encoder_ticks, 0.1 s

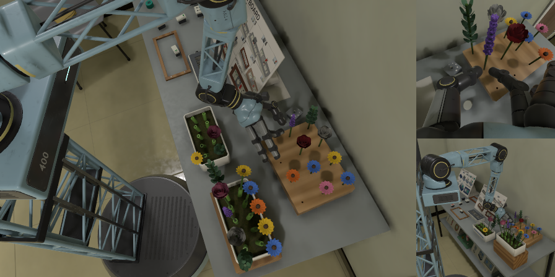R joints -28 85 11 105 44 -65 86, 637 243 116, 75 -19 -63, -22 -98 4, 12, tips 0 -19 175, 30 125 157, 0 16 178, -30 122 160. Torso joints 885. Camera 568 -251 1094, -16 42 -90, 99 4 -16
1734,3018,2168,3238,2553,1306,3024,12,0,-19,175,30,125,157,0,16,178,-30,122,160,885

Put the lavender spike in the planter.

1744,3028,2160,3210,2544,1325,3014,10,0,-18,175,30,125,157,0,15,178,-30,125,157,885
